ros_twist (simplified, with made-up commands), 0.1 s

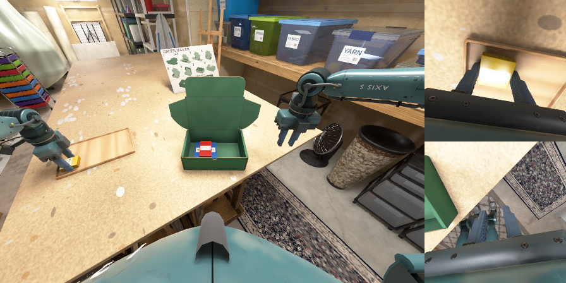R 478 -260 124, -1 -1 -100, -1 -100 1, 28. L 469 570 21, 1 -1 -100, 88 48 0, 54. Base. Head 0 43. Camera 112 0 468, 73 0 -68, 0 -100 0

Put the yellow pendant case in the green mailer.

right_twist: {linear: {x: 0.000, y: 0.000, z: 0.000}, angular: {x: 0.00, y: 0.00, z: 0.00}}
right_gripper: {position: 0.028}
left_twist: {linear: {x: 0.001, y: 0.000, z: 0.070}, angular: {x: 0.00, y: 0.00, z: 0.00}}
left_gripper: {position: 0.049}
cmd_vel: {linear: {x: 0.000, y: 0.000}, angular: {z: 0.00}}
head: {pan: 0.00, tilt: 0.00}
